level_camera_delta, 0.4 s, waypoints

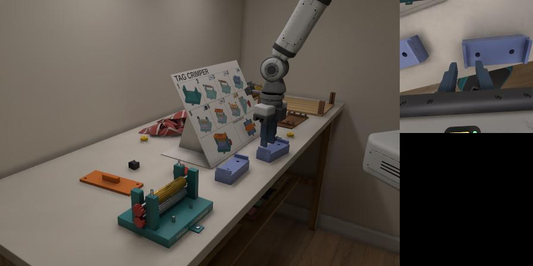R 216 369 956, 0 100 -1, 70 1 72, 30. Base. Camera 437, 1 34 94, 100 -2 0

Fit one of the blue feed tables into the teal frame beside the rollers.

R496525501501499499500
